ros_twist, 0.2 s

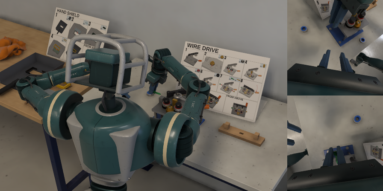R 568 95 140, 5 30 -95, 98 -21 -1, 12. L 480 185 155, 30 -49 -82, -85 -53 1, 32. Base. Camera -995 -629 1268, 74 37 -56, 41 -91 -6

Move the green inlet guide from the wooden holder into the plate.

right_twist: {linear: {x: 0.009, y: 0.036, z: -0.072}, angular: {x: 0.00, y: 0.00, z: 0.00}}
right_gripper: {position: 0.000}
left_twist: {linear: {x: 0.000, y: 0.000, z: 0.000}, angular: {x: 0.00, y: 0.00, z: 0.00}}
left_gripper: {position: 0.032}
cmd_vel: {linear: {x: 0.000, y: 0.000}, angular: {z: 0.00}}
